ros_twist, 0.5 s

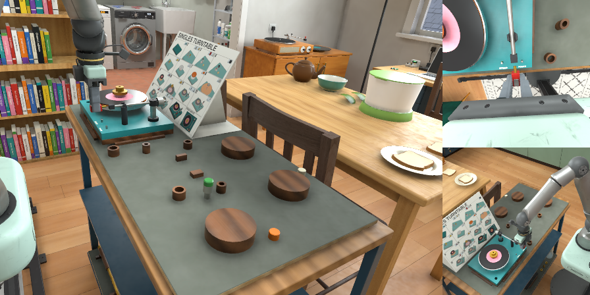R 339 303 918, 0 1 -100, 0 -100 -1, 15. Base. Camera 155 -609 1249, 51 74 -44, 85 -53 8

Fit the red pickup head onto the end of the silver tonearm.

twist: {linear: {x: 0.009, y: 0.001, z: -0.005}, angular: {x: 0.00, y: -0.01, z: 0.01}}
gripper: {position: 0.000}
cmd_vel: {linear: {x: 0.000, y: 0.000}, angular: {z: 0.000}}
